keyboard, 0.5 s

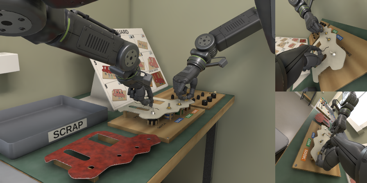R 158 242 777, -5 100 -4, -78 -7 -62, 2, tips 15 29 90, 15 52 90, 6 36 59, -8 33 53, -18 33 48. L 5 237 675, -9 99 11, -52 5 -85, 0, tips 27 -66 80, 24 -92 102, 5 -33 54, -8 -32 50, -19 -32 46. Base. Camera 273, 0 26 96, 100 -1 0

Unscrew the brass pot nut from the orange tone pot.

R> f1 s2 q45 x2 thumb -1 -4 3 index -1 3 1 middle 0 0 -1 little 0 0 -1 L> index -1 -1 -1
